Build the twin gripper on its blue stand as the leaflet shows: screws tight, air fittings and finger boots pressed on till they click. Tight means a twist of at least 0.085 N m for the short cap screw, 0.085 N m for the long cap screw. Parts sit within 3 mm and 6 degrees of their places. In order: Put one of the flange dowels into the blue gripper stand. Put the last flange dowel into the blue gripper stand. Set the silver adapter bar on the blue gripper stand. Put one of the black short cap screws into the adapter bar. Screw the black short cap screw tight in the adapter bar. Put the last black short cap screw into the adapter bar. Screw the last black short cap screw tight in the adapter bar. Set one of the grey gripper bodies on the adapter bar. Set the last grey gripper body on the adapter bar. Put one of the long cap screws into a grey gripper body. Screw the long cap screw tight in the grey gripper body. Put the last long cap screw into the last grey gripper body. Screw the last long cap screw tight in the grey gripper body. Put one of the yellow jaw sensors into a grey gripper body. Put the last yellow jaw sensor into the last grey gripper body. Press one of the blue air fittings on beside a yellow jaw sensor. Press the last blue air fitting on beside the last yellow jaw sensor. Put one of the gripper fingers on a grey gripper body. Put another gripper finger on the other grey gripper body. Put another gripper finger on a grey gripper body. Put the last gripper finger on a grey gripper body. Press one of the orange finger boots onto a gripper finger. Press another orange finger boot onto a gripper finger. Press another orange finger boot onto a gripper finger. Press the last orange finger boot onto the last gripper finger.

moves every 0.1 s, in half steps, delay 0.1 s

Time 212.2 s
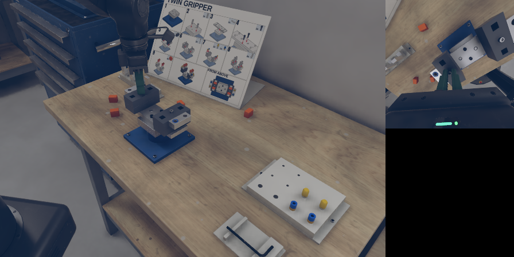C539 R460615427500600500510500401009e421491375

R498498498500616500500
R498498498500616500500
R498498498500616500500
R498498498500616498500
R498498498500616498500
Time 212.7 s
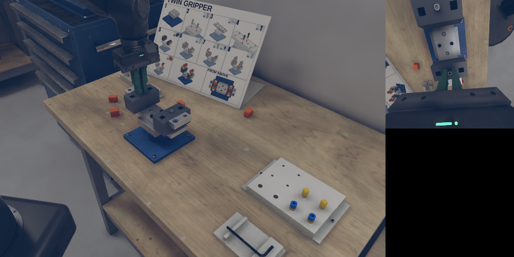C539 R460615427500600500415500448009e421491375

R498498498500616500500
R498498498500590500500
R498498498500542500500
hold
hold
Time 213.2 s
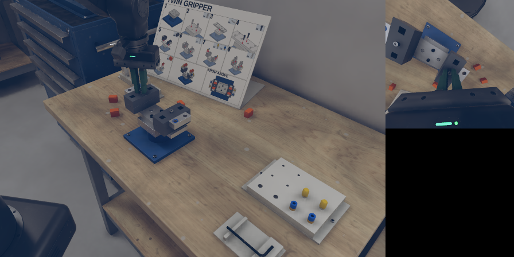C539 R460615427500600500402500519009e421491375

R498498498500500500514
R498498498500500500507
hold
hold
R498500500500492500500
R498500500500450500500
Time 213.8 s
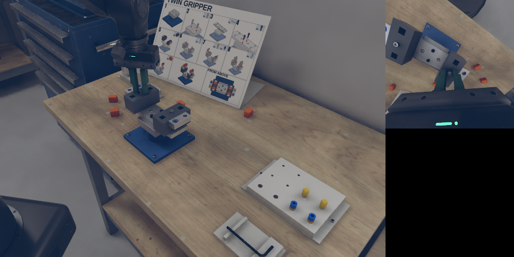C539 R460615427500600500402500519016e421491375

R498498498500406500500
R500498498500388500500
R500498498500384500500
R498498498500384500500
R498498498500384500500
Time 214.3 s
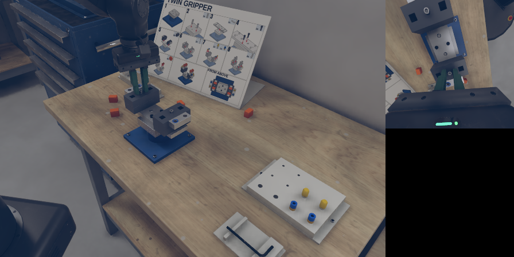C539 R460616427500600500419500441016e421491375

R498498500500384500500
R500500500500384500500
R500500498500382500500
R498498498500384502500
R498498498500384500500
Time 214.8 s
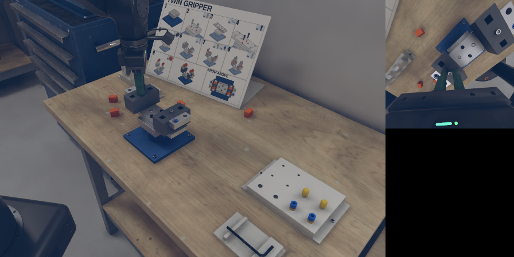C539 R460616427500600500518500402016e421491375

R498498498500384500500
R498498498500384500500
R500498500500384500500
R498498498500384500500
R498500498500384500500
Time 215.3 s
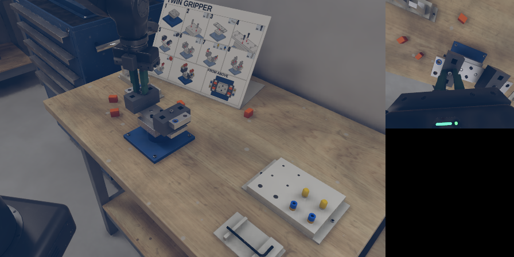C539 R460615427500600500596500473016e421491375

R498500498500384500500
R500498500500384500500
R500498500500384500500
R498498498500384500500
R498498498500384500500
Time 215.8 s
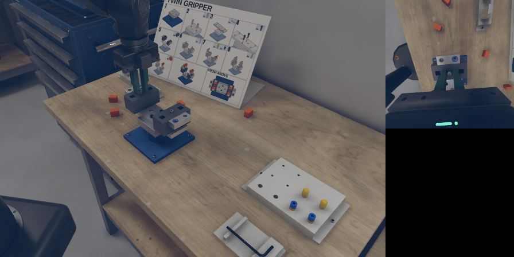C539 R460616427500600500566500575016e421491375

R498498498502384500500
R498498498502384500500
R498498498500384498500
R498500498500384498500
R498500500500392500500
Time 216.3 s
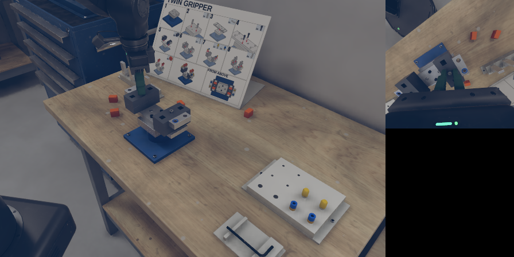C539 R460615427500600500461500592016e421490375

R500498498500434500500
R500498498500478500500
hold
hold
R498498500500500500484
hold
